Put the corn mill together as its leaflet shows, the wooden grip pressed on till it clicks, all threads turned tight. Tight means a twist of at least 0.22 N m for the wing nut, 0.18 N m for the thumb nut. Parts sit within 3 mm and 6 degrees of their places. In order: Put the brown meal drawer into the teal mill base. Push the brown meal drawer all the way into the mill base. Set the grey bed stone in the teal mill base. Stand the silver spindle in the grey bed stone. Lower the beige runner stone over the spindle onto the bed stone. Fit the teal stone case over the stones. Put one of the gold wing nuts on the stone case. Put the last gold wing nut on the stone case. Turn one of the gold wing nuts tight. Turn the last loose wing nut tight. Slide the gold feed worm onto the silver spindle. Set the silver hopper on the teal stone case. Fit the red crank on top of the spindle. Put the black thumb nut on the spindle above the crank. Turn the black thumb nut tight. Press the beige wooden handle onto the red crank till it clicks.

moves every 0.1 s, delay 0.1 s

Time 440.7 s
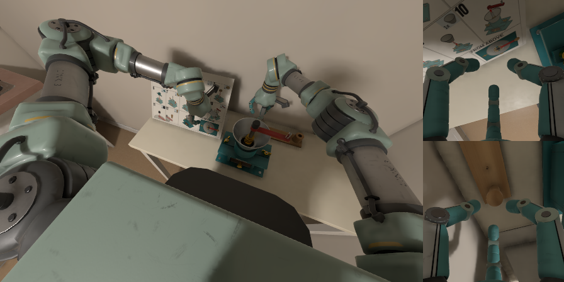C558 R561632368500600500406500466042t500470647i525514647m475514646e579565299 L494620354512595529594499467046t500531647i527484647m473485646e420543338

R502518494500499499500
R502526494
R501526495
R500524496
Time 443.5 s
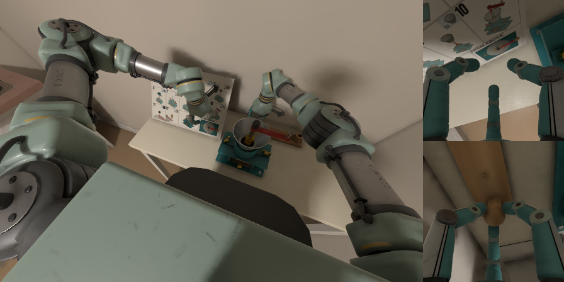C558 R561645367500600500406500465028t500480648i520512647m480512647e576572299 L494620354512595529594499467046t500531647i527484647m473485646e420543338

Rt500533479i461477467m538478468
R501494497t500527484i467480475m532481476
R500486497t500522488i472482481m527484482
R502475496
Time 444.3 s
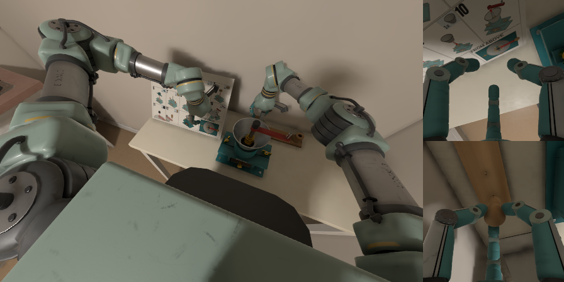C558 R562636366501600500406501465024t500482646i518511646m482511646e581567298 L494620353512595529594499467046t500531647i527484647m473485646e420543338

R522432469t500524487i470481479m529483480
R518433461t500527484i467480474m532481476e547466479
R514435455t500529481i464478470m535480472
R509438450t500531480i463477468m536479470
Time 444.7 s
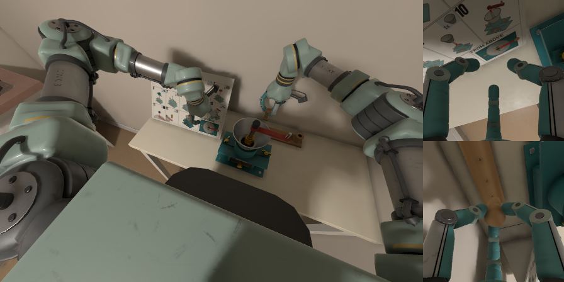C558 R568615358501600501406501465024t500482646i518511646m482511646e597556293 L494620353512595529594499467046t500531647i527484647m473485646e420543338

R505441446
R500445442499500501500t500530481m536479470
R497447439
R495450437
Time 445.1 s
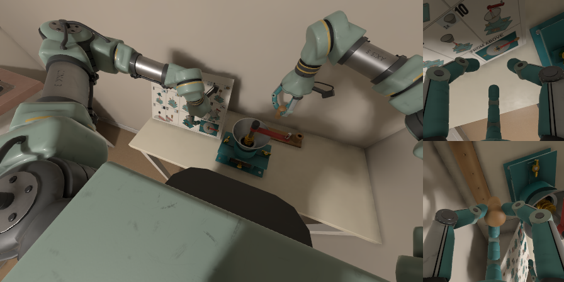C558 R570596342500600501406501465024t500482646i518511646m483511645e611546284 L493621354512595529594499467046t500531647i527484647m473485646e420543338

R493452436
R492461441
R493474451
R495487466
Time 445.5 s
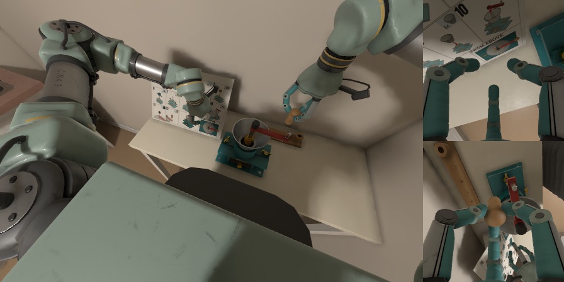C558 R568581323500600501406500465024t500482646i518511646m483511645e619538276 L493621354512595529594499467046t500531647i527484647m473485646e420543339

hold
Rt500525485i467480475m531482477
Rt500521488i471482480m527484482
hold
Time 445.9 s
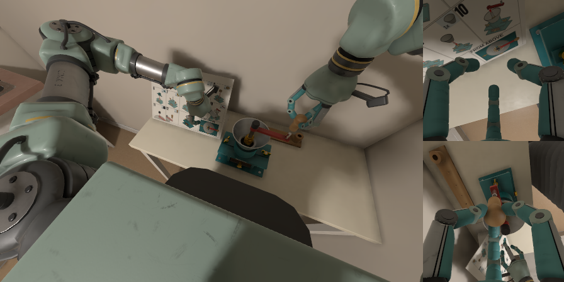C558 R567578315500600500406500465024t500482646i518511646m483511645e621536273 L494621354512595529594499467046t500531647i527484647m473485646e420543339

hold
hold
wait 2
R499500500
hold
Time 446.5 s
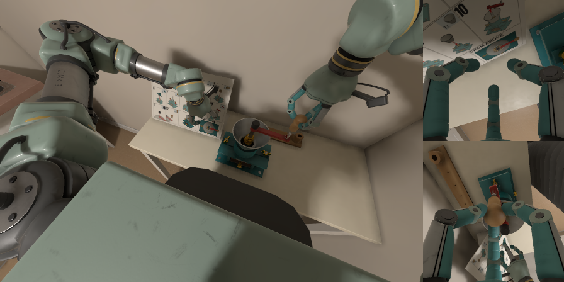C558 R567578315500600500406500465024t500482646i518511646m482511646e621536273 L494621354512595529594499467046t500531647i527484647m473485646e420543339

hold
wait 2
R501499497
R503500497499500501500
R504502496499500502500
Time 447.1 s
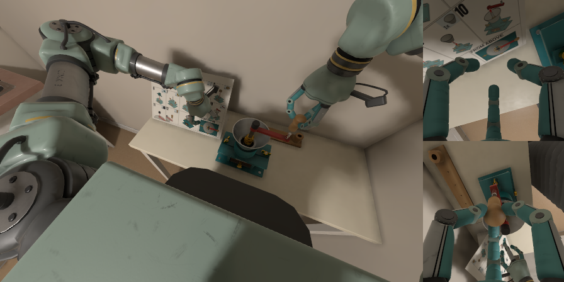C558 R567579315500600500406500465024t500482646i518511646m482511646e621537274 L494621354512595529594499467046t500531647i527484647m473485646e420543339

R504503496
R503504496499500502500
R502505497
R501506498
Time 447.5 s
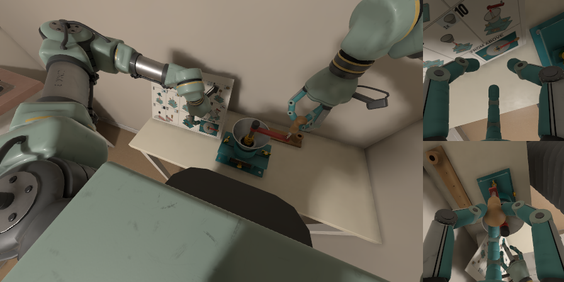C558 R568580314498600499406497465024t500482646i518511646m482511646e623538272 L494621354512595529594499467046t500531647i527484647m473485646e420543339

R500506499
R500506499
R500506499
R500506499
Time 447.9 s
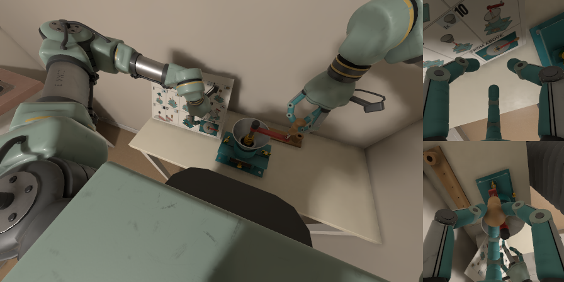C558 R568582314497600498406497465024t500482646i518511646m482511646e623540272 L494621354512595529594499467046t500531647i527484647m473485646e420543339

R500506499
R500506498
R500506498t500522489m528485482
R500506498
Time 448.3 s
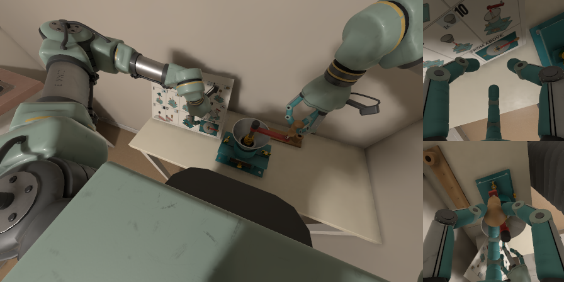C558 R568585314497600498406497465024t500482646i518511646m482511646e623542272 L494621354512595529594499467046t500531647i527484647m473485646e420543339

R500506499
R500506499
R500506499
R500504498
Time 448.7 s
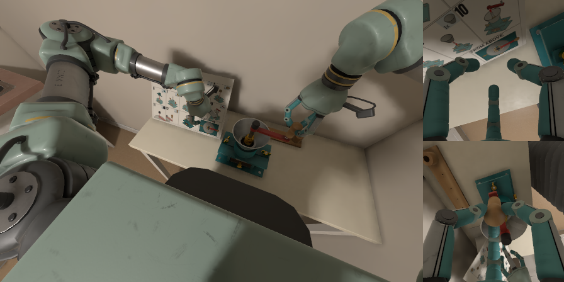C558 R568587314497600498406497465024t500482646i518511646m483511646e623543272 L494621354512595529594499467046t500531647i527484647m473485646e420543339

R500502498
hold
hold
hold
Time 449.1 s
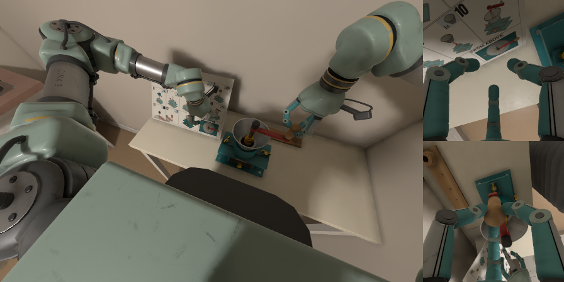C558 R568588314497600498406497465024t500482646i518511646m483511646e623544272 L494621354512595529594499467046t500531647i527484647m473485646e420543339

R500500499
R500502499
R500504499
R500505498
R500506498
R500506498
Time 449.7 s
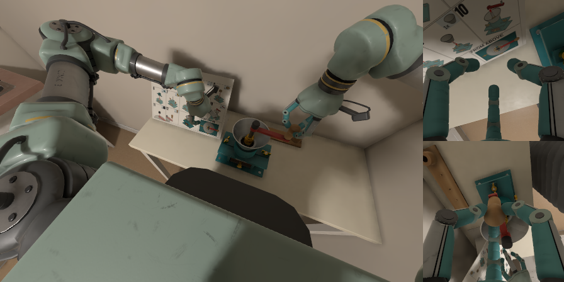C558 R568590314497600498406497465024t500482646i518511646m483511646e623545272 L494621354512595529594499467046t500531647i527484647m473485646e420543339

R500506499
R500506499t500523487i469481477m529484480
R500508499t500526484i466479473m532482476
R500510499t500529482i463478469m535480472
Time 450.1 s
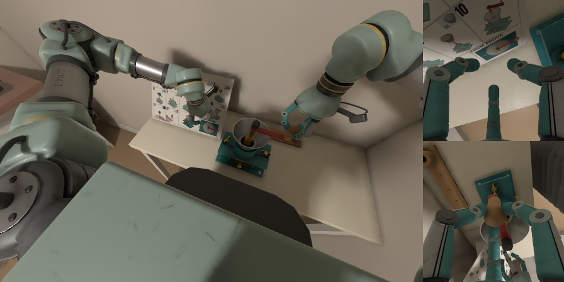C558 R568591314497600499406497465024t500482646i519511646m483511645e624546272 L494621354512595529594499467046t500531647i527484647m473485646e420543339

R500512499t500530481i462477467m536480471
R500513499t500531480i462478469m535478471
R500515499
R500499499500500500500
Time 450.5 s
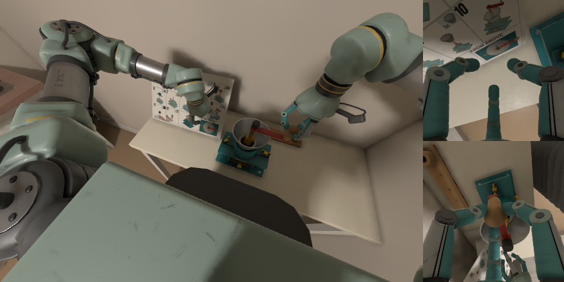C558 R568591315497600499406497465024t500482645i519511646m483511645e624546273 L494621354512595529594499467046t500531647i527484647m473485646e420543339

hold
hold
hold
hold
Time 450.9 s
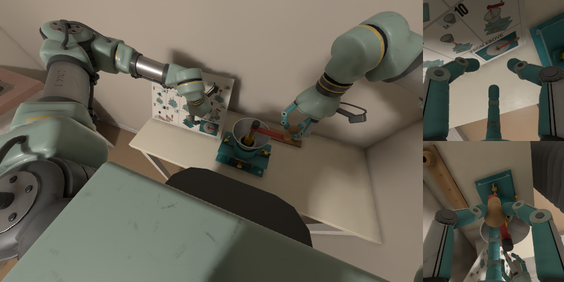C558 R568591314497600499406497465023t500483645i519511646m483511645e624546272 L494621354512595529594499467046t500531647i527484647m473485646e420543339

hold
R499498499
R499495500499499500500
R497493501499499499500
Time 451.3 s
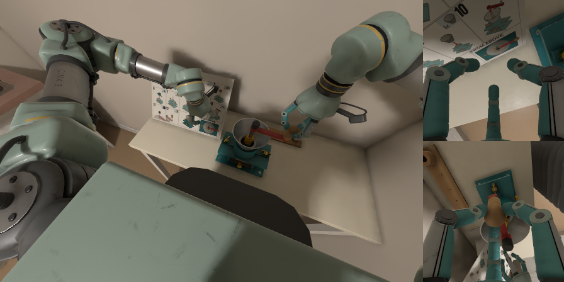C558 R568591314497600499406497465023t500483645i518511646m483511645e624546272 L494621354512595529594499467046t500531647i527484647m473485646e420543339

R497492503t500526485i467481476m531481478
R497492502500500498500t500525486i468481478m530482479
R499494501t500528483i465479473m533480474
R501498499t500530480i463477469m537478469
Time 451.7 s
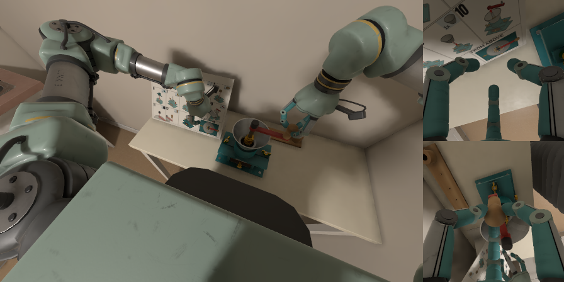C558 R567590315499600498407498464024t500482646i518511646m482511646e622544274 L494621354512595529594499467046t500531647i527484647m473485646e420543338

R503501498
R504502498
R503501498i462478469m536478470
hold
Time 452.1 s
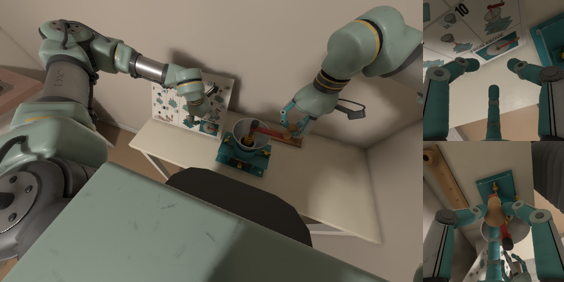C558 R567590315499600498407499464024t500482646i518511646m483511645e622544274 L494621354512595529594499467046t500531647i527484647m473485646e420543339

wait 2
Rt500517492i478487488m520488488
Rt500501500i499500500m501500500
Rt500499500i501501500m499501500
Rt500498500i502501500m498501500
Rt500497499i502501499m497501499
Rt500491500i506503500m493503500
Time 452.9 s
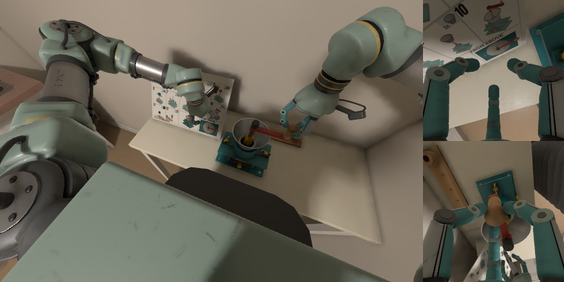C558 R568590315499600498407499464030t500479646i521512647m480513646e622544274 L494621354512595529594499467046t500531647i527484647m473485646e420543339

Rt500482500i514508499m485508500
Rt500480501i515509500m484508501
hold
hold
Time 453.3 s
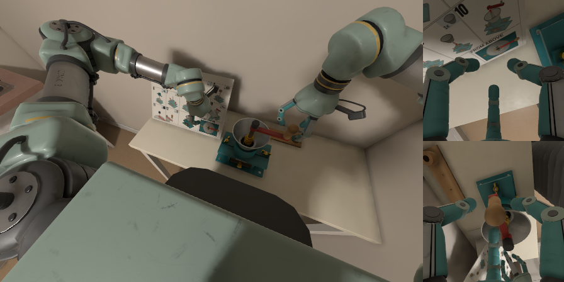C558 R568590315499600498407499464065t500459647i535520646m465520646e622544274 L494621354512595529594499467046t500531647i527484647m473485646e420543339

hold
hold
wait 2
R500493498
R500484498
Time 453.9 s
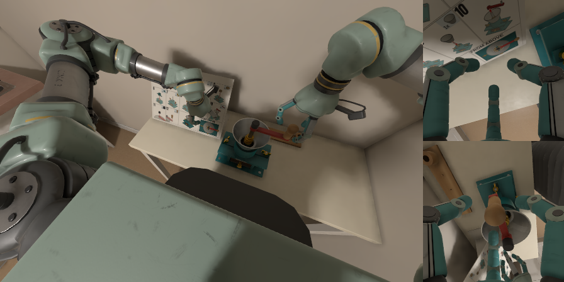C558 R568590315499600498407499464069t500457647i537522646m463521647e622544274 L494621354512595529594499467046t500531647i527484647m473485646e420543339

R499473498
R498464497501500500500
R490459491505500500500
R477456481510500501500
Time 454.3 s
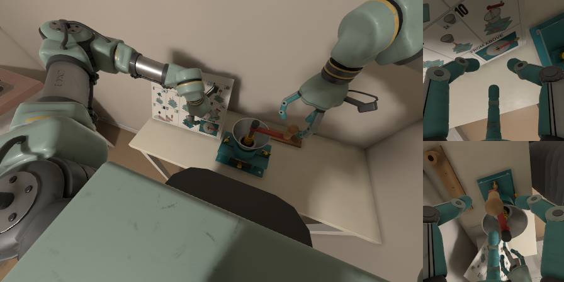C558 R567582315499600499407499465069t500457647i537522646m463521647e622539274 L494621354512595529594499467046t500531647i527484647m473485646e420543339

R465457472515500501500
R458457466518500501500
R458461466519500501500
R461466469517500501500
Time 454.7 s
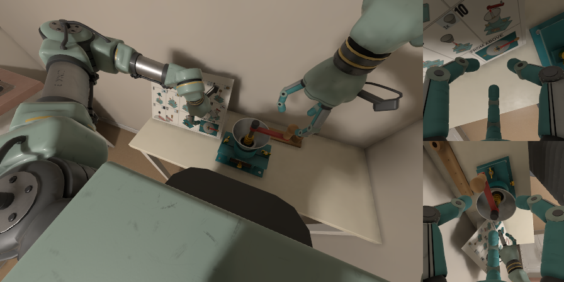C558 R555566306499598518406505465069t500457647i537522646m463521647e618530275 L494621354512595529594499467046t500531647i527484647m473485646e420543339

R470475476513500501500
hold
R493493493503500501500
hold
